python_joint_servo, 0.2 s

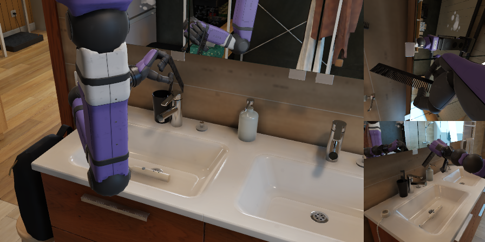R joints -139 -1 123 73 -1 -79, -47 445 1164, 78 56 -29, -30 73 62, 8, tips 18 27 105, 18 67 105, 7 33 70, -8 28 65, -17 31 57. Torso joints 542. Base. Camera 437 -610 1626, -35 80 -49, 92 40 1
arm.servo_j([-2.424, -0.017, 2.145, 1.281, -0.014, -1.370])
arm.gripper.move(0.008)
arm.move_thumb(0.018, 0.027, 0.105)
arm.move_index(0.018, 0.067, 0.105)
arm.move_middle(0.007, 0.033, 0.070)
arm.move_ring(-0.008, 0.028, 0.065)
arm.move_little(-0.017, 0.031, 0.057)
torso.move(0.542)
base.move(0.000, 0.000, 0.000)

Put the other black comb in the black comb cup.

arm.servo_j([-2.501, 0.044, 2.047, 1.256, 0.005, -1.494])
arm.gripper.move(0.000)
arm.move_thumb(0.018, 0.036, 0.101)
arm.move_index(0.019, 0.057, 0.101)
arm.move_ring(-0.008, 0.029, 0.064)
arm.move_little(-0.016, 0.031, 0.058)
